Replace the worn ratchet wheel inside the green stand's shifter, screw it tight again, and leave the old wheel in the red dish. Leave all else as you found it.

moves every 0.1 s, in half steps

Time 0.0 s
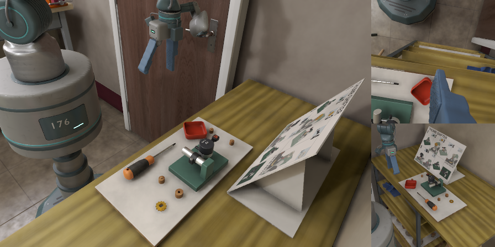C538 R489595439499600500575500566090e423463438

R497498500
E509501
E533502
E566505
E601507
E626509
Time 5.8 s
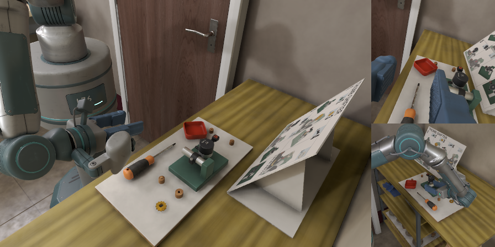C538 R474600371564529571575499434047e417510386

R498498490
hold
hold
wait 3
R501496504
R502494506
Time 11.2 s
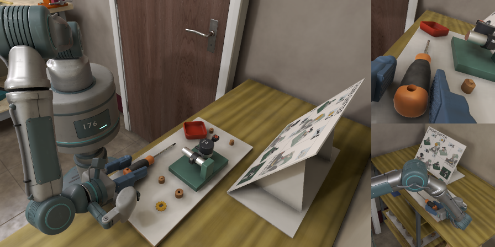C538 R475639369565527571574500432048e418548382

R500506503
R500498503
hold
hold
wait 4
R500496503
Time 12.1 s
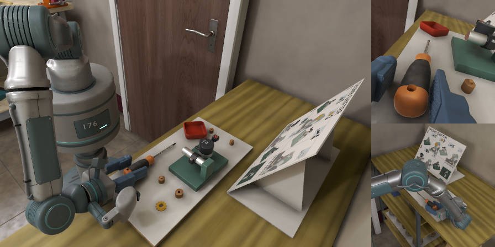C538 R475639369565528571574500432047e418548382

hold
hold
hold
R500498503500500500480
hold
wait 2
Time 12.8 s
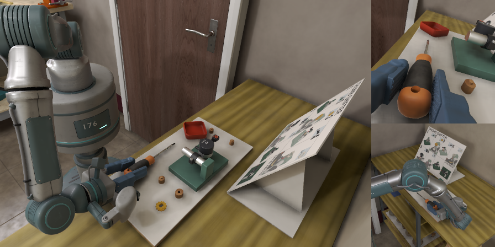C538 R475639370565527571574500432033e418548382

hold
hold
R500496503500500500491
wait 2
R500498503
hold
R500494503
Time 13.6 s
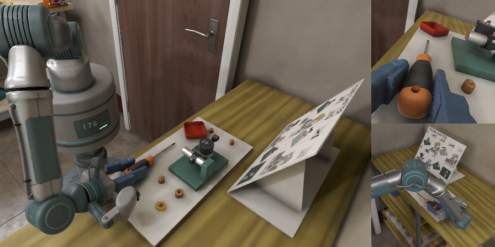C538 R475639370565528571574500432032e418548382

R500488503
R501478501499500501500
R504466501497500503500
R508440500486500512500
R515414498476500524500
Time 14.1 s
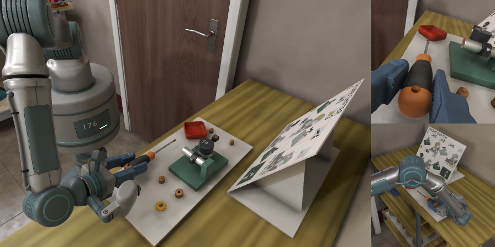C538 R476632369564532569573500432032e418541386

R525388500467502540500
R534380506465504552500
R544380510465510560500
R551388513469516565500
R557396516470522564500
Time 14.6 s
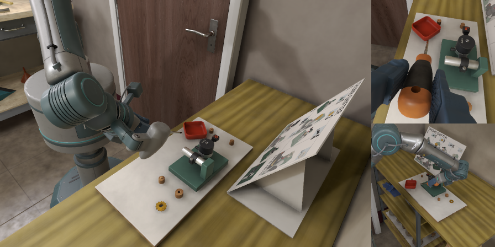C538 R485603370541576550566514426032e422510414

R563406520469524563500
R571416525468528560500
R575426530465532558500
R577438533461534555500
R576450535459536551500
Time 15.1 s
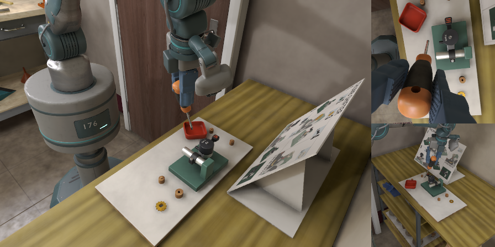C538 R504583376500599517535516408032e437506431

R568466529463536543500
R559480520470536533500
R540494502483534521500
R524502489493532509500
R509506485498524502500
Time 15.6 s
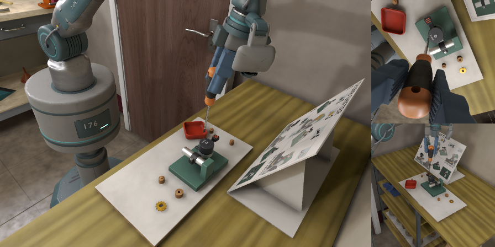C538 R519578379475597500502500400032e455518432

R506506488500512500500
R504506494502504500500
R502504496
hold
hold
